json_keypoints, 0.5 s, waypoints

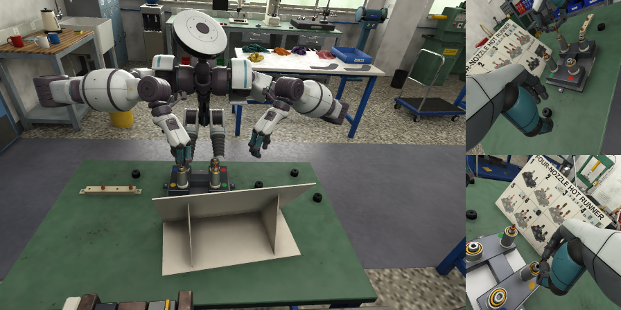R 698 -65 161, 0 0 -100, 87 50 0, 0, tips 24 43 133, 27 71 136, 9 55 85. L 589 237 144, 0 0 -100, -77 64 0, 44, tips 21 -25 153, 34 -90 155, 9 -90 154. Base. Camera 1422 32 717, -81 9 -58, 7 100 6
{"right": {"points": [697.4, -65.1, 280.6, 689.0, -70.0, 160.5, 706.3, -60.0, 160.6], "thumb": [24.1, 43.4, 133.2], "index": [27.0, 70.9, 135.8], "middle": [8.9, 54.9, 84.7]}, "left": {"points": [588.6, 236.8, 264.2, 564.2, 257.3, 144.1, 613.5, 216.1, 144.2], "thumb": [21.4, -25.5, 153.0], "index": [34.0, -89.9, 154.9], "middle": [9.2, -90.4, 154.5]}, "base": [0.0, 0.0, 0.000]}

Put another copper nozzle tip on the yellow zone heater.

{"right": {"points": [697.4, -65.2, 258.8, 689.0, -70.0, 138.8, 706.3, -60.0, 138.9], "thumb": [24.3, 46.1, 132.0], "index": [27.3, 68.8, 134.4], "middle": [8.8, 55.1, 84.8]}, "left": {"points": [588.7, 236.6, 264.1, 564.2, 257.2, 144.0, 613.7, 215.9, 144.1], "thumb": [21.5, -25.2, 153.0], "index": [34.1, -89.9, 154.9], "middle": [9.3, -90.6, 154.4]}, "base": [-0.1, 0.1, 0.000]}
